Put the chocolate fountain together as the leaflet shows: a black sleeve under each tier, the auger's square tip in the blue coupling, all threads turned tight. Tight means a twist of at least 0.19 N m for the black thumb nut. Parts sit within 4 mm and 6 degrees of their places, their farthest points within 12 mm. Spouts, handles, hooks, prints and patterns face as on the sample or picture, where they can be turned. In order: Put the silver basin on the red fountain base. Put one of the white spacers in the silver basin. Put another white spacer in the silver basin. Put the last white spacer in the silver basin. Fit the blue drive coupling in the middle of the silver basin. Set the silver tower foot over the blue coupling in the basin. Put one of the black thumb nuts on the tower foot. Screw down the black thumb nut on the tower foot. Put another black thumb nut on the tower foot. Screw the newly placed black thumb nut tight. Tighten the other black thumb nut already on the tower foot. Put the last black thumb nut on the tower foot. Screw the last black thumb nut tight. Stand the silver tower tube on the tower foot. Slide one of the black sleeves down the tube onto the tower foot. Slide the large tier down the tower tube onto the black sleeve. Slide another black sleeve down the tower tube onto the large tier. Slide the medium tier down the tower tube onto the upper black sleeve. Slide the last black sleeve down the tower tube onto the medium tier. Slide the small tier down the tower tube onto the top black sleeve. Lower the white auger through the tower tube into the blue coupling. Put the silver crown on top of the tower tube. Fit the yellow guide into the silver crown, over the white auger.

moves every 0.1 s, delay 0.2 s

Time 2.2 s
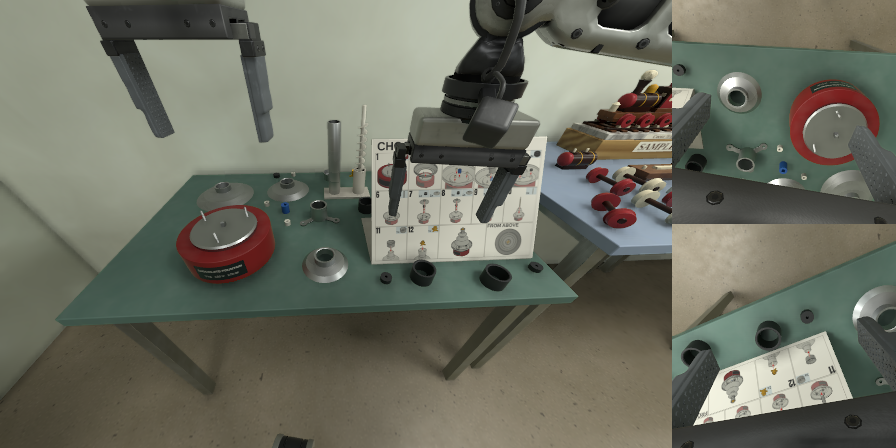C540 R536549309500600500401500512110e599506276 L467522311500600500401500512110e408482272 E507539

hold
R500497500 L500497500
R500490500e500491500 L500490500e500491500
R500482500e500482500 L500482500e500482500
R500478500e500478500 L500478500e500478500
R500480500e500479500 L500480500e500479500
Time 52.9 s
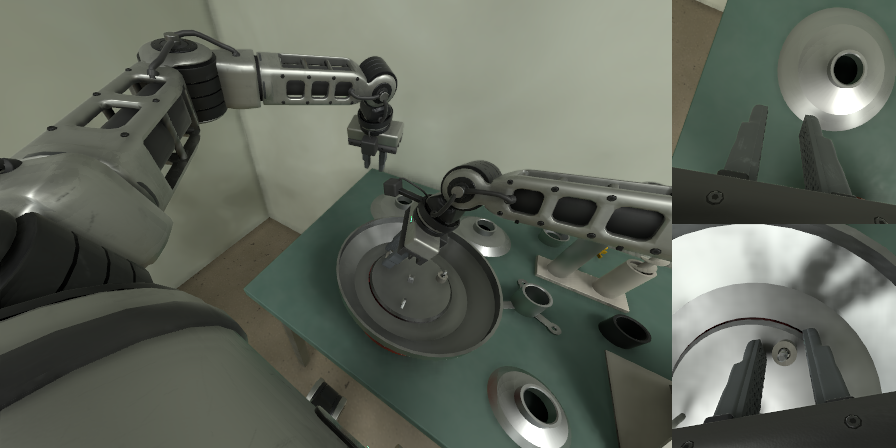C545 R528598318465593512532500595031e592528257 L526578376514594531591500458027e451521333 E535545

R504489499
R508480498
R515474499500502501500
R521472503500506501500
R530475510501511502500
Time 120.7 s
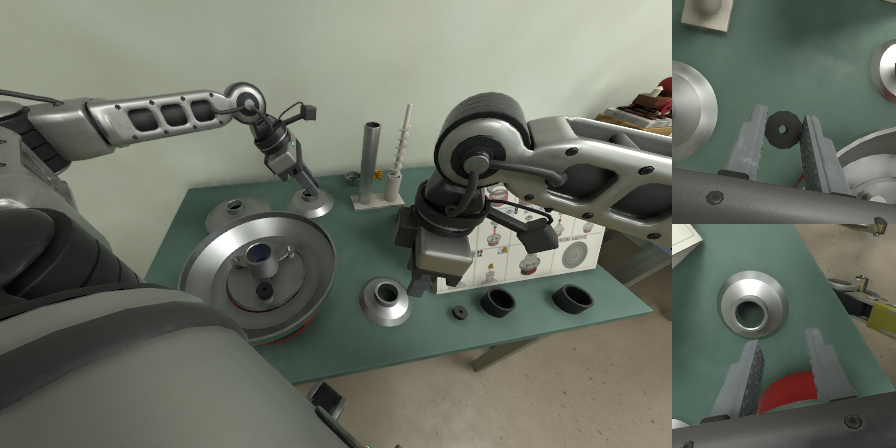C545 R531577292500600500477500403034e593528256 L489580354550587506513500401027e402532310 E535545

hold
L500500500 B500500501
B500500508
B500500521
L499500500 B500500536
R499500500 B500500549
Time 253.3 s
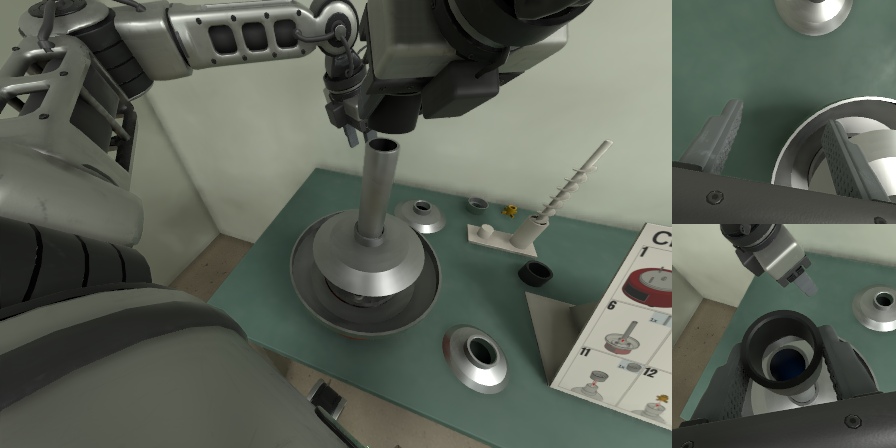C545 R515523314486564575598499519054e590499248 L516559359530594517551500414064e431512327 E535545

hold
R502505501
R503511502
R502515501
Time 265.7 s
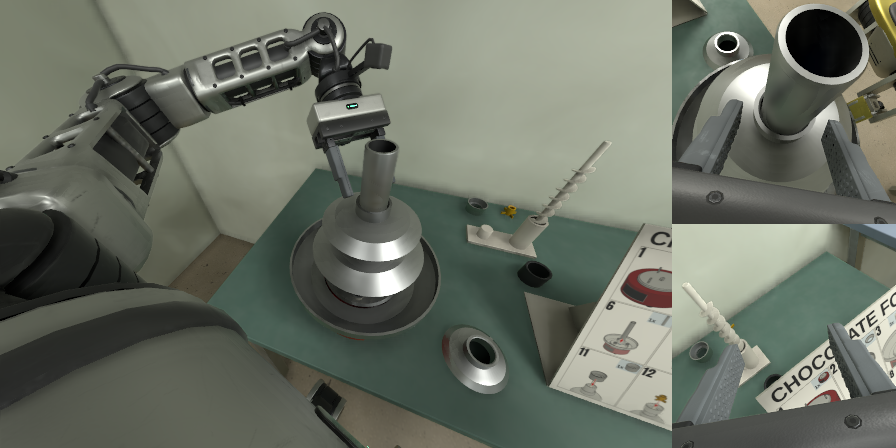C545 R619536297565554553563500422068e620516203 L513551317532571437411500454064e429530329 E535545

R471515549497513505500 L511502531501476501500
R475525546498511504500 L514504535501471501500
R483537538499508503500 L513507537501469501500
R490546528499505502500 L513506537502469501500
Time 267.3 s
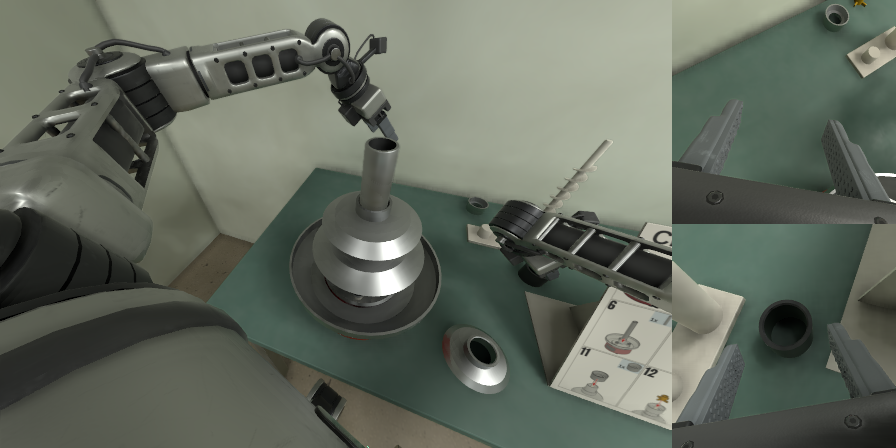C545 R616607321570571513518500402068e599545249 L529556375557576530547500412064e431524330 E535545

hold
hold
R505507502500500501500 L500501500
R511515504
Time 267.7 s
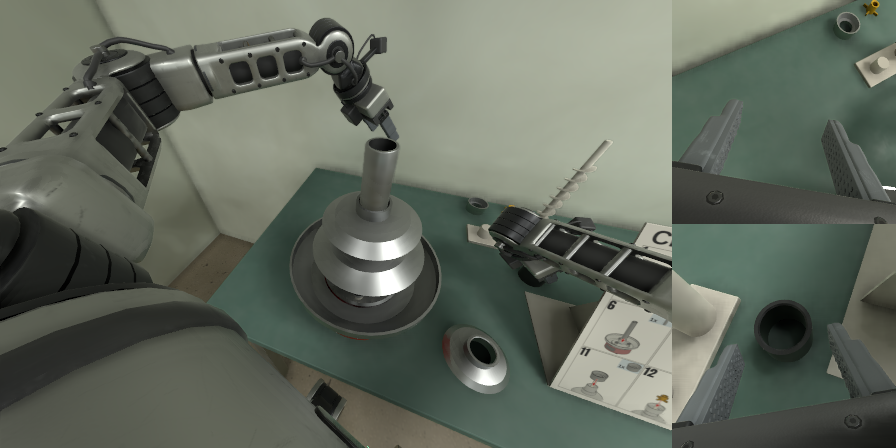C545 R617610321570570513518500402068e599547249 L529556377556576533551500414064e433523330 E535545

R514520505
R514520504
R512518503
R510514502
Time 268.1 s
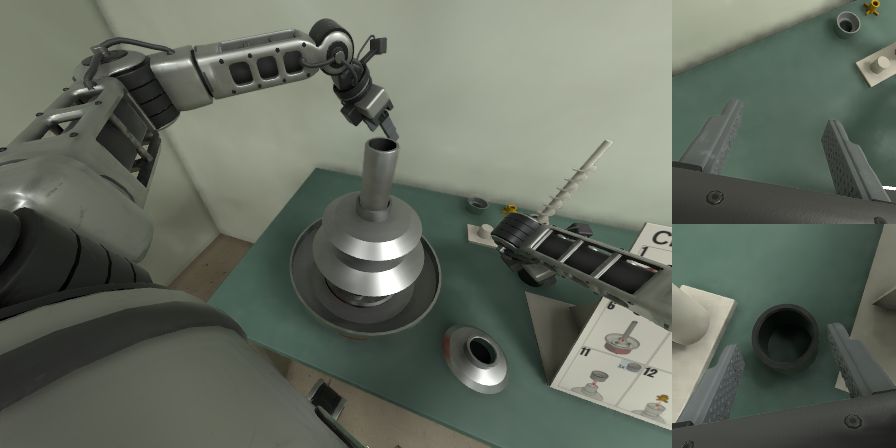C545 R621616323569571513518500402068e597550250 L529556377556576533550500414064e433523330 E535545

R506508501
hold
hold
hold
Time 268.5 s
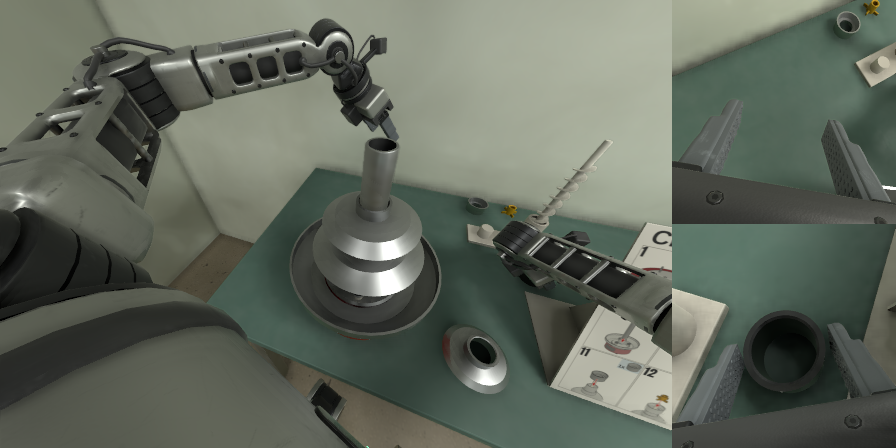C545 R625621323569571513518500402068e594553251 L529556377556576533550500414064e433523330 E535545

R500500500500500500460
R500500500500500500460
R500500500500500500460
R500500500500500500490
R500494500500500500490
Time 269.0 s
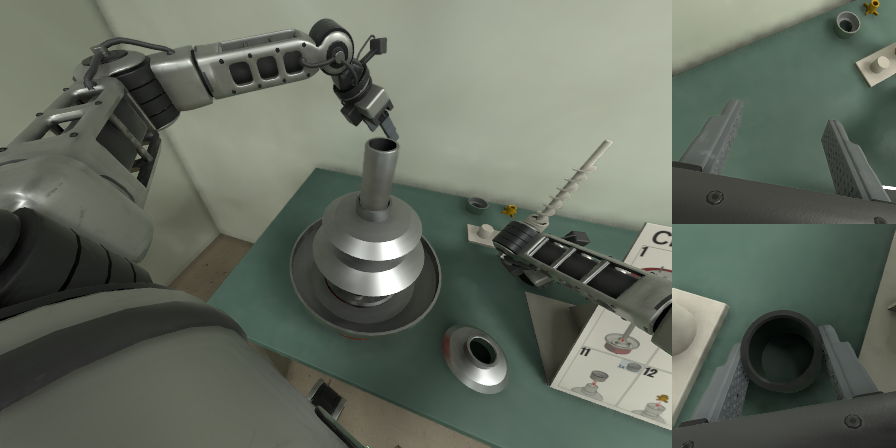C545 R625621323569571513518500402054e595553251 L529556377556576533550500414064e433523330 E535545

R499484500500500500490
R496471500500498500500
R491460499500496500500
R481455499500492500500
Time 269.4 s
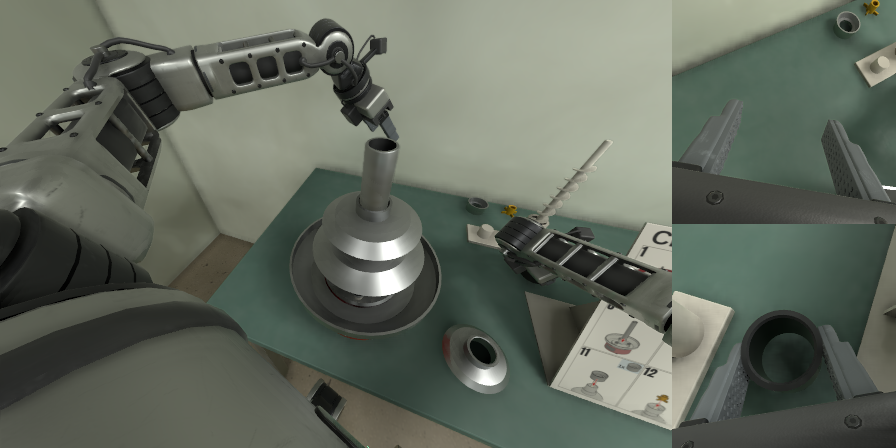C545 R624616323569571513519500402054e596552250 L529556377556576533550500414064e433523330 E535545

R470455499500487500500e516471490
R463455499500484500500e513471491
R460455498500484500500e511472490
R459455498500483500500e508474493
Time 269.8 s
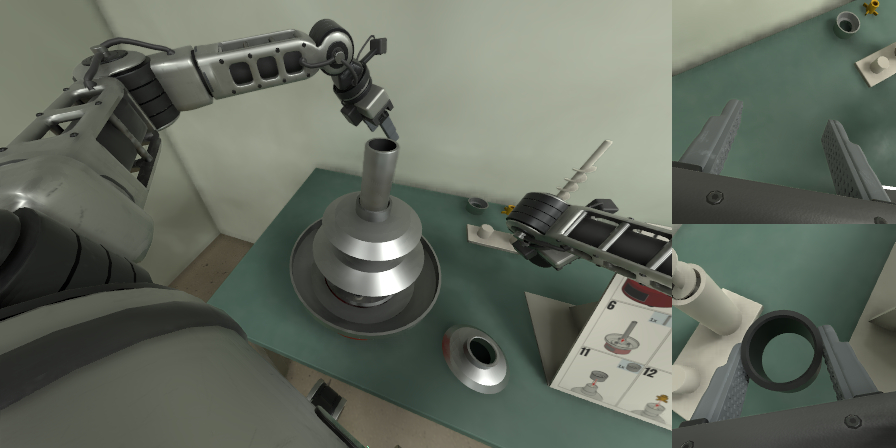C545 R615598323567571524533500406054e603541246 L529557377556576533550500414064e433524330 E535545

R459455498499483500500e504475495
R458454498499483500500e502475496
R458455498500483500500e500475497
R458454498500483501500
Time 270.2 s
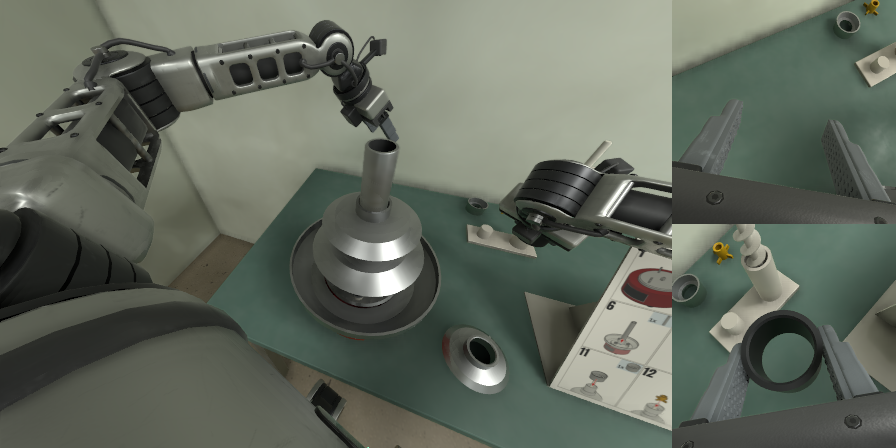C545 R597578322559571539556500417054e607529243 L529557377556576533550500414064e433523330 E535545

R458455498500483501500
R458455498500482500500 L500500500
R458455498500482500500
R458454497500483500500
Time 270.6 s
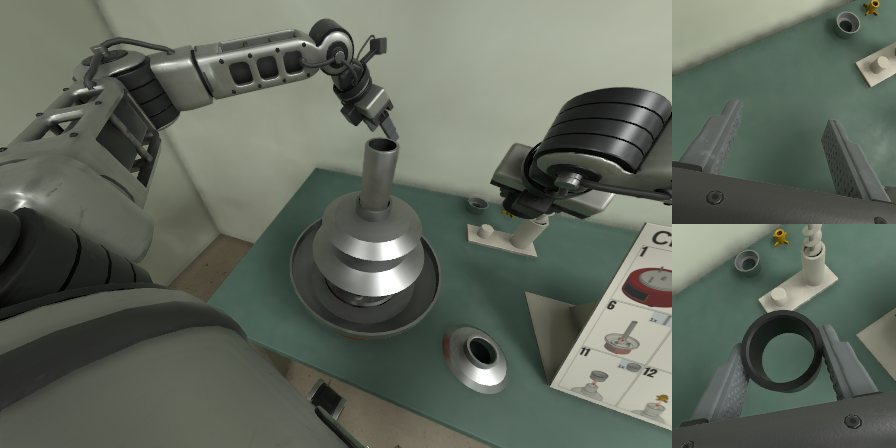C545 R579559321546571553575501434054e606519242 L529556377556576533550500414064e433523330 E535545

R458455497500483500500
R457456497500483500500
R456456497500482500500
R453460496500481500500e485479504
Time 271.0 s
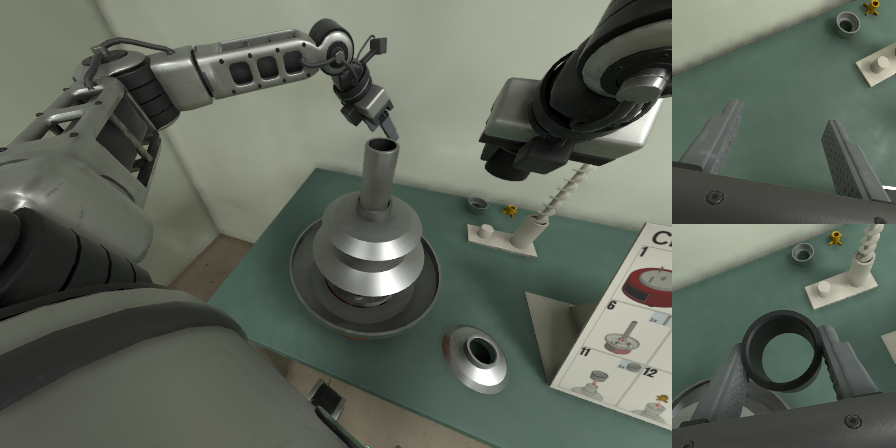C545 R561539319531571563590500455054e602509242 L529556377556576533550500414064e433523330 E535545

R449465495500479500500e484481505
R445473495500478500500
R442484494500476500500
R445494494501478501500
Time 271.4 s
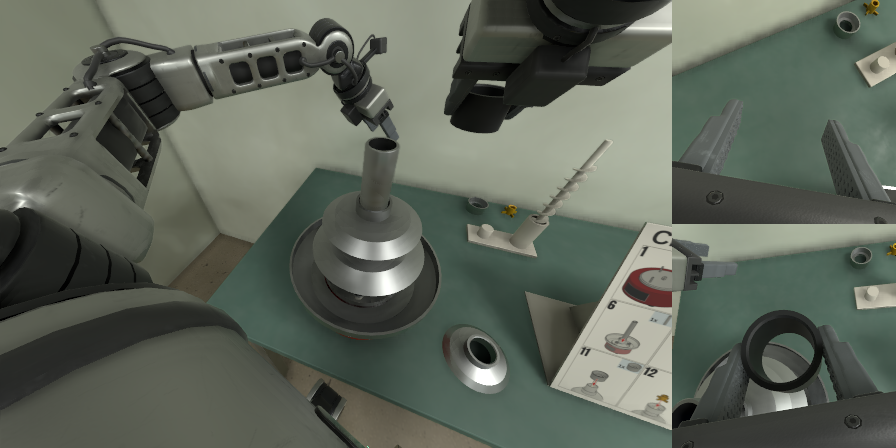C545 R540522317512571569599500483054e596501244 L529556377556576533550500414064e433523330 E535545

R454501495501481501500
R467507496500487500500
R482513498500493500500
R492513499500497500500
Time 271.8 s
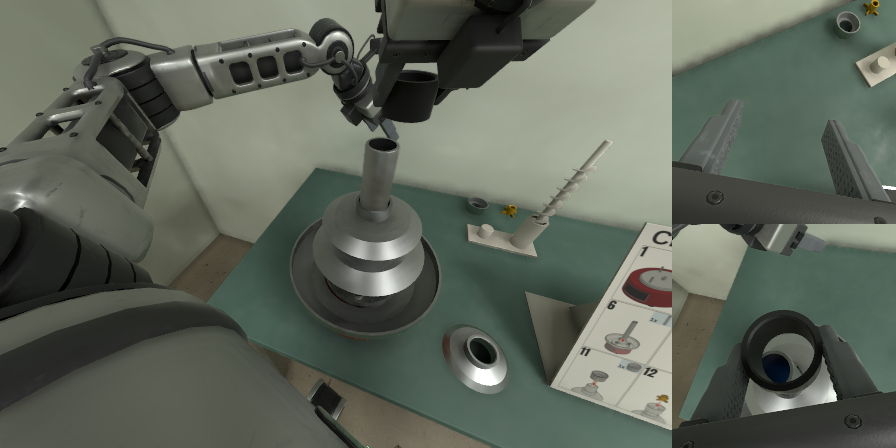C545 R518521315490571570599500514054e589500250 L529556377556576533550500414064e433523330 E535545

hold
R500501500
hold
hold
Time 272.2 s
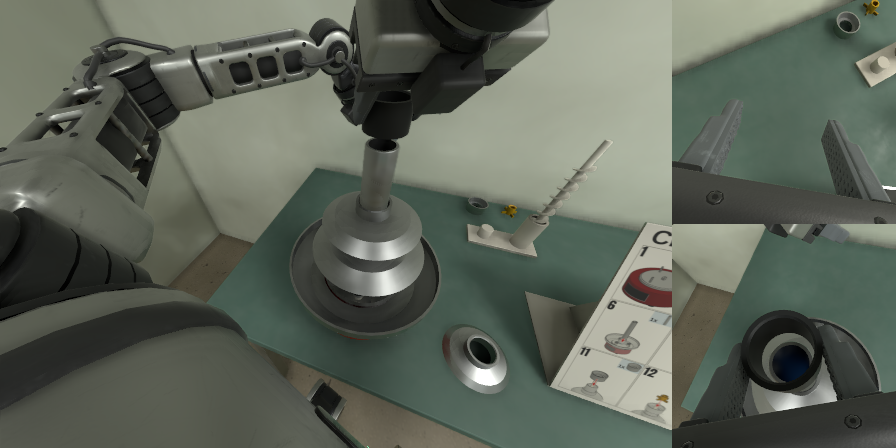C545 R515524314487571570598500518054e588502252 L529556377556576533550500414064e433523330 E535545

hold
hold
R501500500
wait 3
R499506500
R499511499
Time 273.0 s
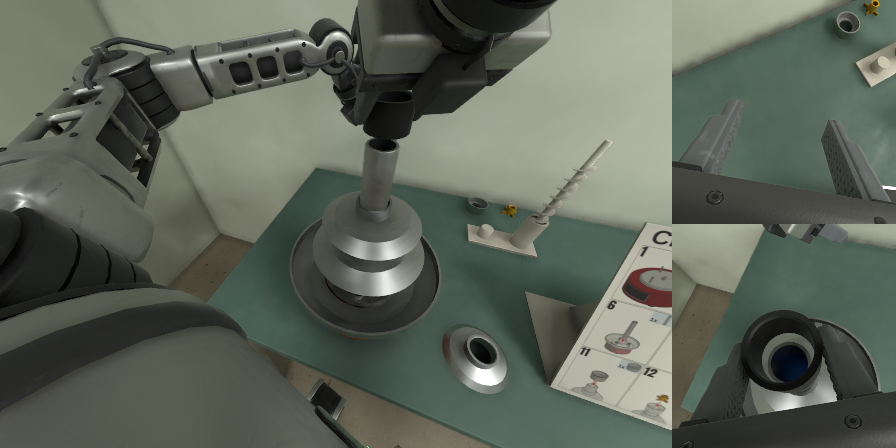C545 R515524315488571570598500518054e588502252 L529556377556576533550500414064e433523330 E535545

R499514499
R500514500
R500517500
R500522500
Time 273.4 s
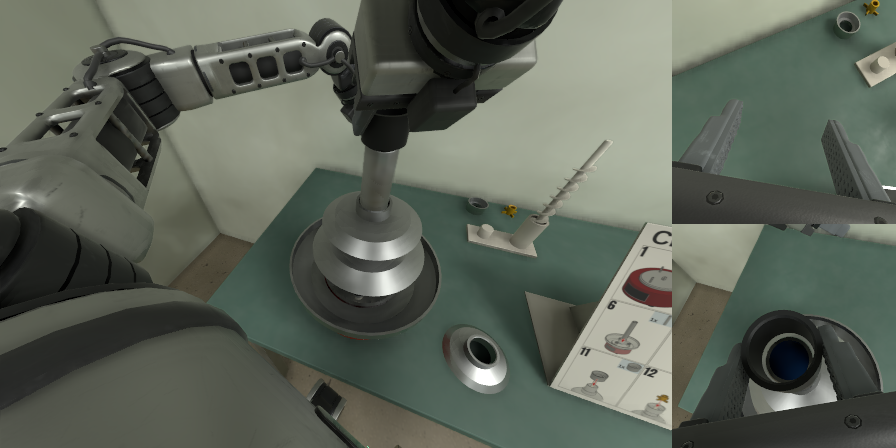C545 R515528314488571570598500518054e588503252 L529556377556576533550500414064e433523330 E535545

R500528500
R500533500
R500532500
R499529500
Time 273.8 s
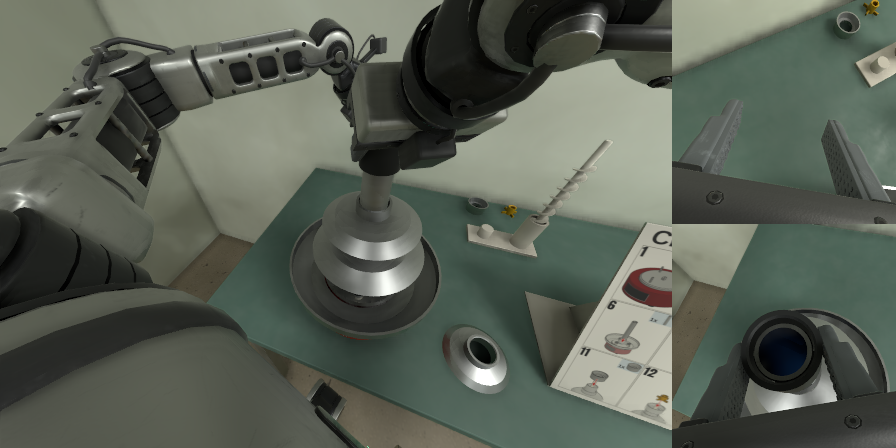C545 R515538314488571570598500518054e590508254 L529556377556576533550500414064e433523330 E535545

R499522499
R500514499
R500507500
hold
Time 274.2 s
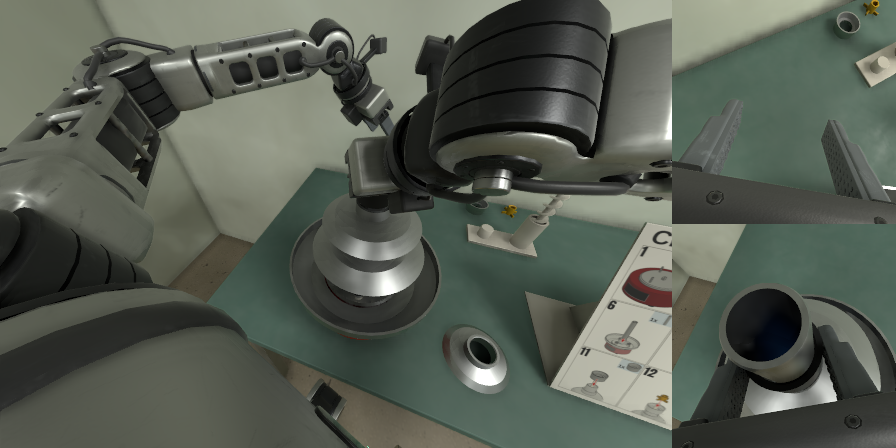C545 R515550314488571570598500518054e591514255 L529556377556576533550500414064e433523330 E535545

hold
hold
R500501500500499500514
hold
hold
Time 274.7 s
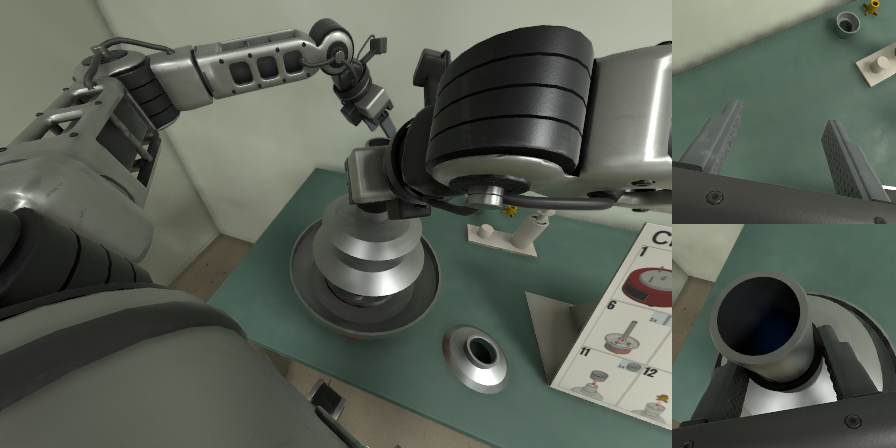C545 R515551314487571570598500518054e591515255 L529556377556576533550500414064e433523330 E535545

hold
R501495496
R503488488
R505483481
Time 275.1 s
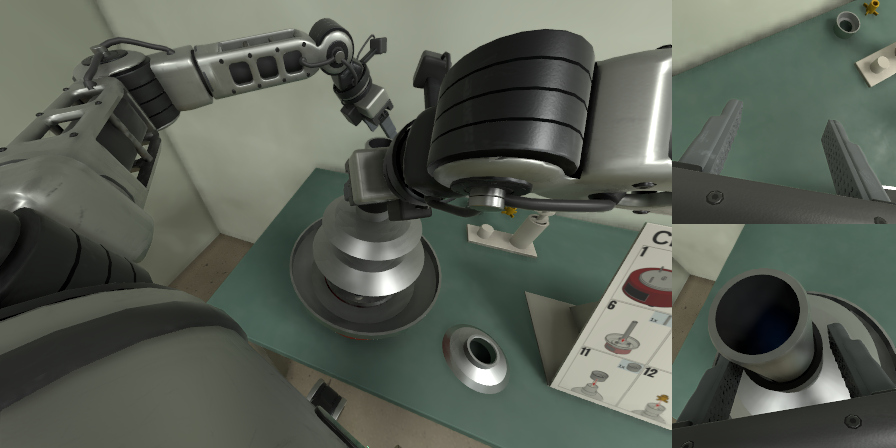C545 R515552314487571569598500519068e591515255 L529556377556576533550500414064e433523330 E535545

R508483477
R513492477499498500500
R521508479498495500500e525506478
R529523480498492500500e534519470
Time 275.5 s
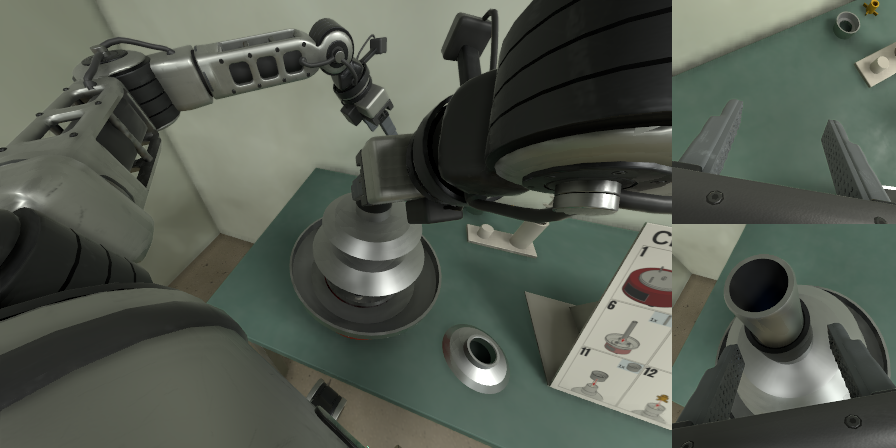C545 R518545306487571570598500519068e594512252 L529556377556576533550500414064e433523330 E535545

R536534479498490500500e541529459
R540539477498489499500
R542541476497489499500
R542541477497489499500
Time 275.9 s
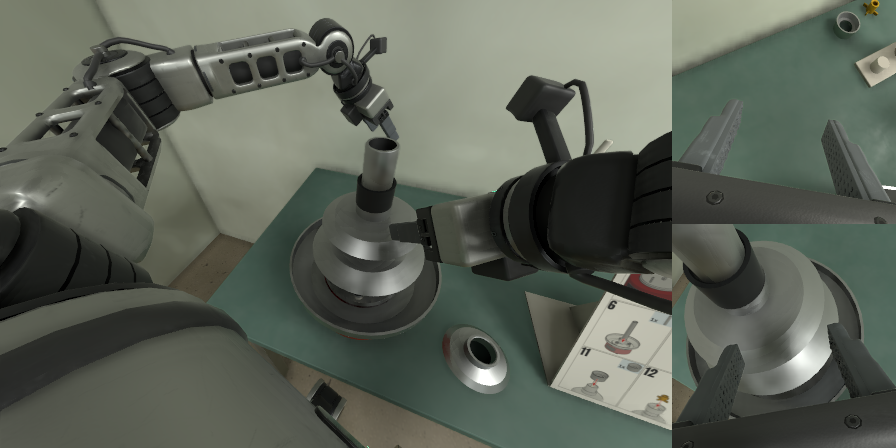C545 R531556297478573565595500531068e608519239 L529556377556576533550500414064e433523330 E535545

R542541477498489499500
R542540476498489499500e513518434
R542540476498489498500e506511439
R542540476498490498500e501508444
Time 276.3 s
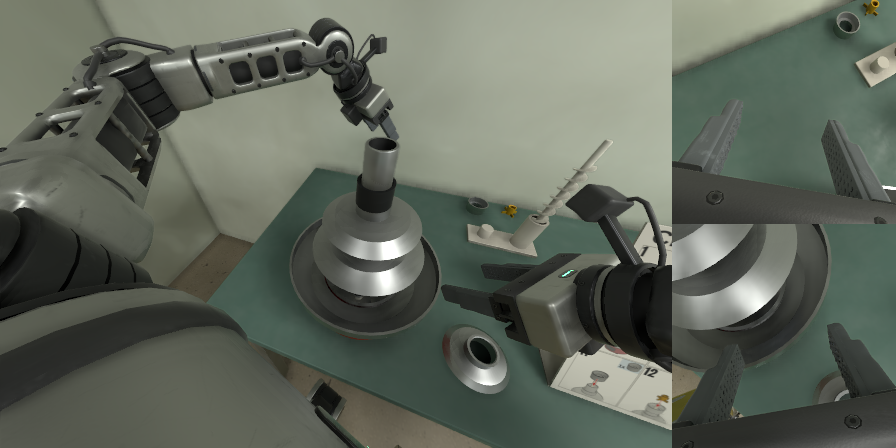C545 R549573287469575558589501546068e621532212 L529556377556576533550500414064e433523330 E535545

R543541476498489498500
R538540479498490498500
R529539486498491498500
R517535494499494498500
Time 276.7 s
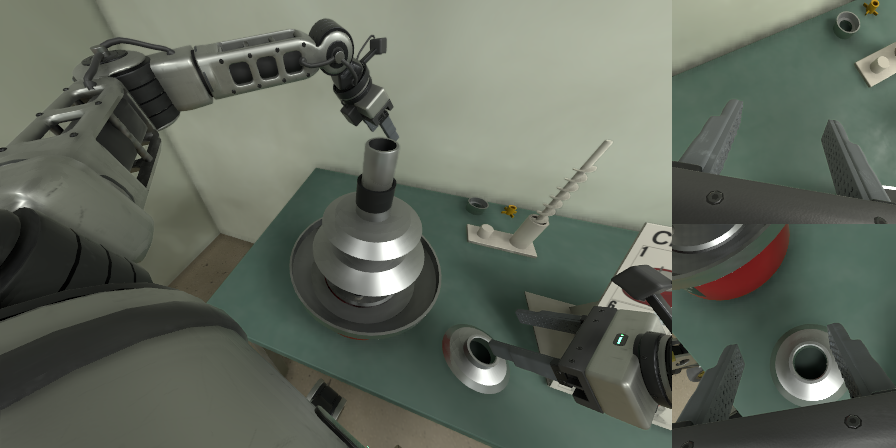C545 R567591276462577551581501559068e622537188 L529556377556576533550500414064e433523330 E535545

R505529500499497499500
R499519503
R498509503500499500500
R500502501
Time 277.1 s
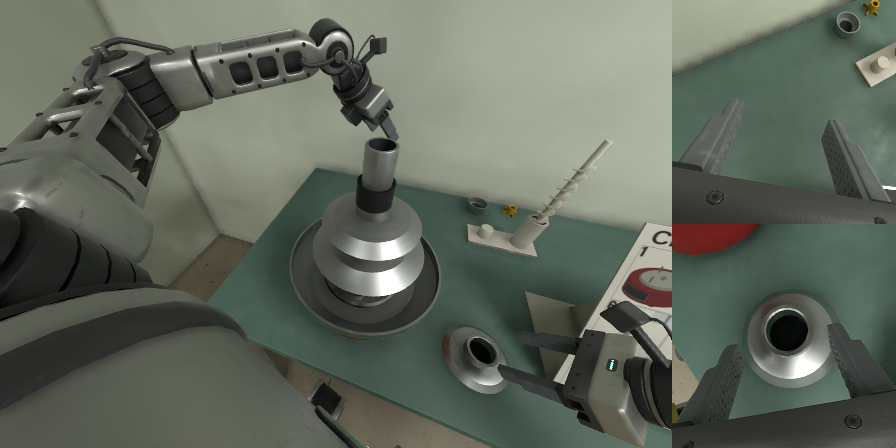C545 R572605274459579547576501565068e621540184 L529556377556576533550500414064e433523330 E535545

hold
hold
hold
R497507504500500499500
R493516508
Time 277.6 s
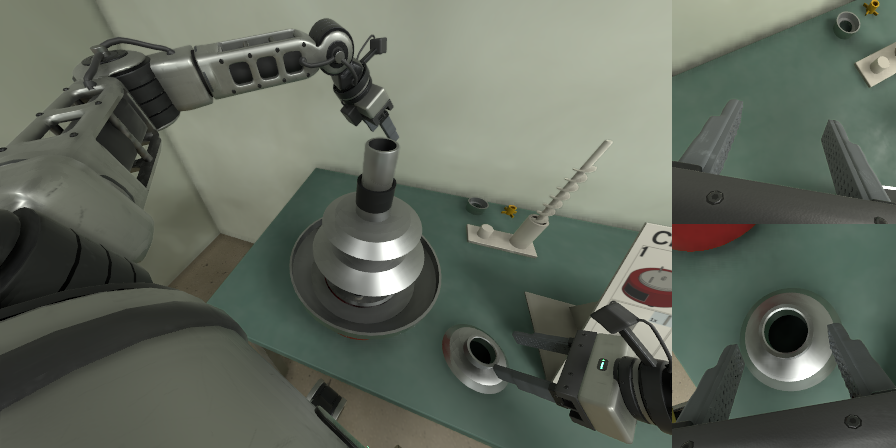C545 R572606275459578546576501565068e621541185 L529556377556576533550500414064e433523330 E535545

R491521510
R492521510500501500500e500509518
R493519508e500507516
R494514507
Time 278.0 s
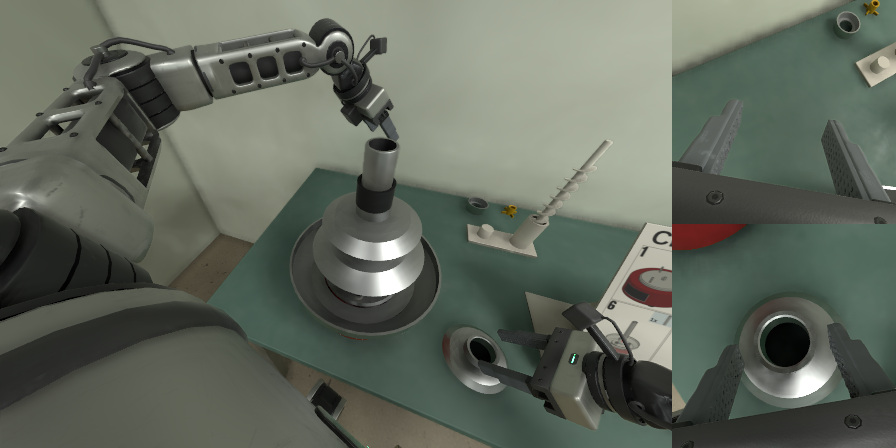C545 R569612278460579546576500566068e621544190 L529556377556576533550500414064e433523330 E535545

R497508504
hold
hold
hold
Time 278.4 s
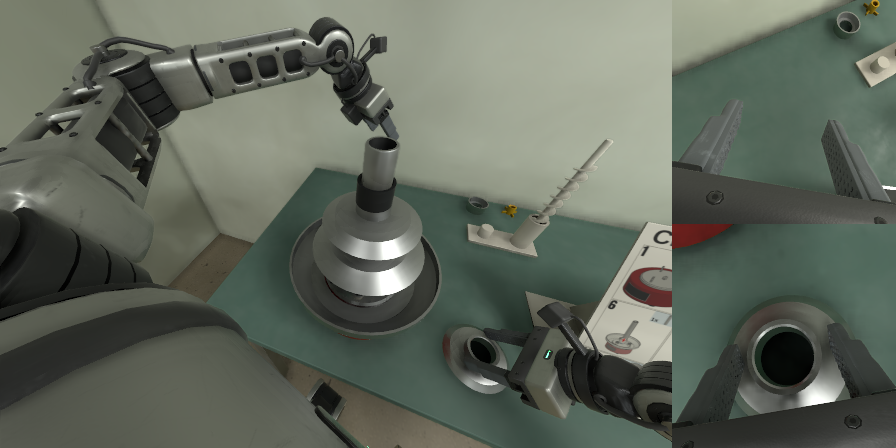C545 R568617280460579547576500565068e621547196 L529556377556576533550500414064e433523330 E535545

hold
R500500500500500500460
R500500500500500500460
R500500500500500499460
R500500500500500499490
R500498500500500500490
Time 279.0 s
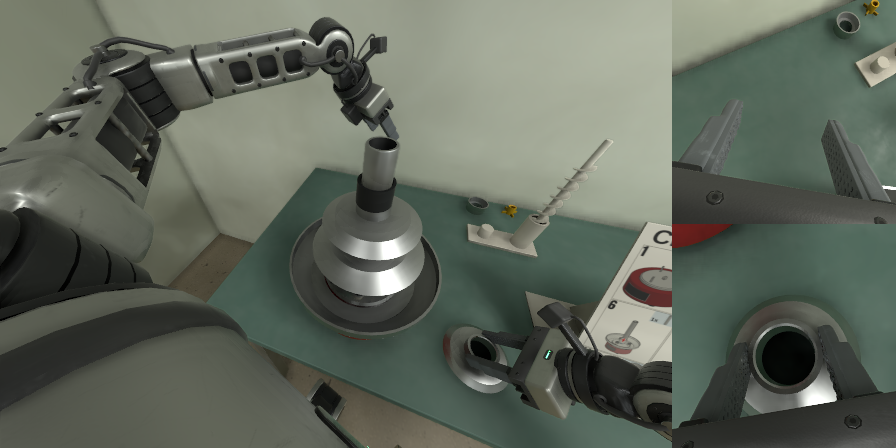C545 R568617280460579547576500565054e621547196 L529556377556576533550500414064e433523330 E535545

R500490500500500500490
R500478501
R501464504
R502455508
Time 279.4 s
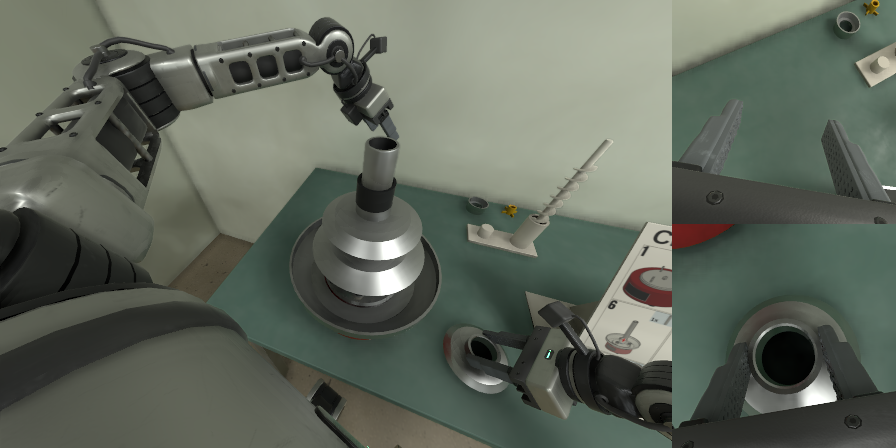C545 R567616280461579547576500565054e621546195 L529556377556576533550500414064e433523330 E535545

R504449515
R504447520e502480512
R499445521e502476516
R492445518
